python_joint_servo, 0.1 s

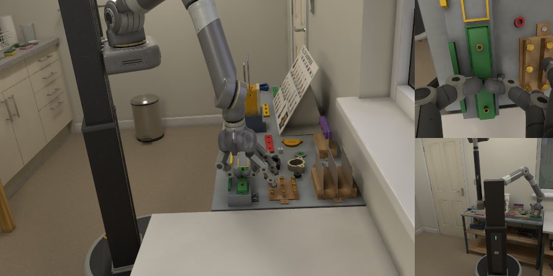R joints 60 63 -8 87 15 43 -72, 328 -507 828, 9 12 -99, 91 -42 3, 1, tips 0 -14 158, 30 94 176, 0 10 160, -30 94 176. Torso joints 896. Base. Camera 51 -1629 1457, 15 91 -39, 98 -20 -10
arm.servo_j([1.046, 1.107, -0.143, 1.520, 0.264, 0.744, -1.261])
arm.gripper.move(0.001)
arm.move_thumb(0.000, -0.014, 0.158)
arm.move_index(0.030, 0.094, 0.176)
arm.move_middle(0.000, 0.010, 0.160)
arm.move_ring(-0.030, 0.094, 0.176)
torso.move(0.896)
base.move(0.000, 0.000, 0.000)

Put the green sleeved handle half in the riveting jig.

arm.servo_j([1.046, 1.110, -0.141, 1.524, 0.266, 0.738, -1.262])
arm.gripper.move(0.000)
arm.move_thumb(0.000, 0.006, 0.143)
arm.move_index(0.030, 0.095, 0.176)
arm.move_middle(0.000, -0.020, 0.138)
arm.move_ring(-0.030, 0.095, 0.176)
